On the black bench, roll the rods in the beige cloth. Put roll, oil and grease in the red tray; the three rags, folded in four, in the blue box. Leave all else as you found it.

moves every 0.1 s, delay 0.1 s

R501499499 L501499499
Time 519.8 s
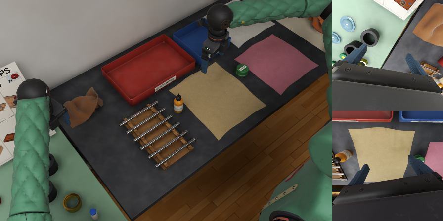C554 R539736483500600500560500580110e657700523 L401736400500600500560500580110e431698278

R501497499 L501497499
R501492499e494495501 L501492499e499496507
R500485499e494487501 L500485499e499488507
R500479498e494481501 L501478499e499482507
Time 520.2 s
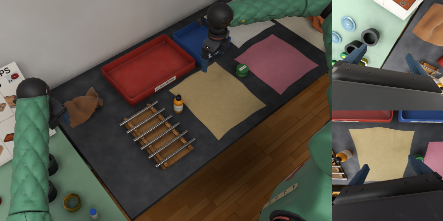C554 R539733483500600500560500580110e657699523 L401734400500600500560500580110e431697278

R501475498e494480501 L501475498e499482507
R501472499e494479501 L500472499e499480507
R501473499e494479501 L500474499e499480508
R500477499e494480501 L501477499e499481507
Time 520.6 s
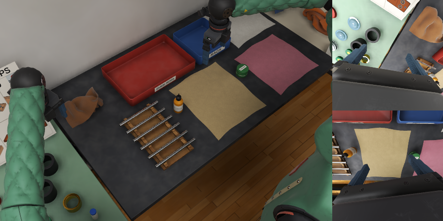C554 R539723483500600500560500580110e657690523 L401723400500600500560500580110e431687278

R500479499e494481501 L501479499e499482507
R500478499e495480501 L501478499e499481507
R501479499e495481501 L501479499e499482507
R501479499e495482501 L501479499e499482507
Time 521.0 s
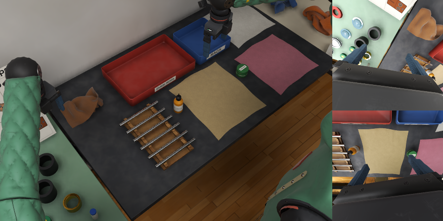C554 R539713483500600500560500580110e657680523 L401714400500600500560500580110e432678278

R501480499e494482501 L500480499e499483507
R501478499e494481501 L500478499e499482507
R501477499e494480501 L501477499e499482507
R501478499e494480501 L501478499e499482507
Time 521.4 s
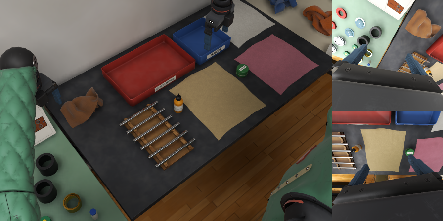C554 R539705483500600500560500580110e657671523 L401705400500600500560500580110e432669278

R500481498e494481501 L501482498e499482507
R500487498e494485501 L501487498e499486507
R501493499 L500493499
hold
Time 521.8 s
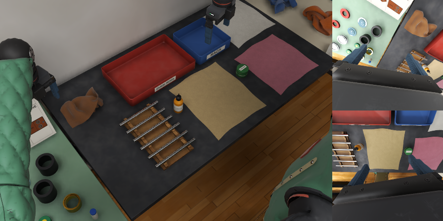C554 R539698483500600500560500580110e657662523 L401699400500600500560500580110e432660277

hold
hold
hold
R501498498 B500499499
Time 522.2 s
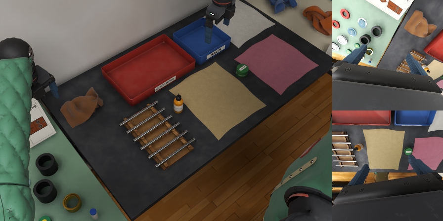C554 R539698483500600500560500580110e657663523 L401699400500600500560500580110e432661278

B495494491
B487484475
L506496501 B479473458
B472466447
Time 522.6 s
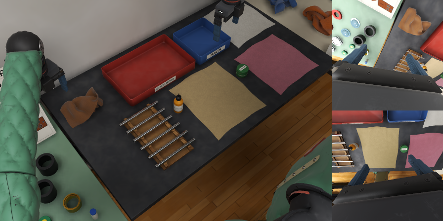C554 R551698487501600500564499577110e669663523 L409700412501600500564499576110e434661285

B469464441
B471467445
B477473457
B486482473
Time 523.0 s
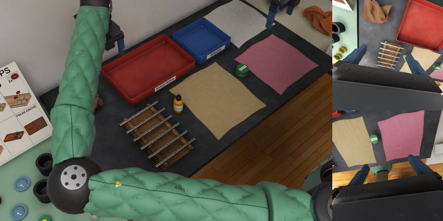C554 R601698501499600500576501565110e718663515 L449697449499600499576501565110e447660319

hold
hold
hold
hold
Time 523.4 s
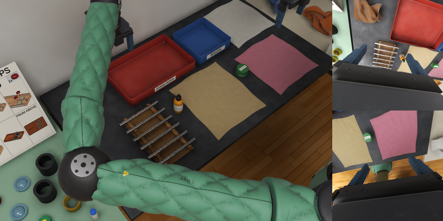C554 R605698501501600500578500563110e729662513 L451700454501600499578500563110e453661328

hold
hold
hold
hold
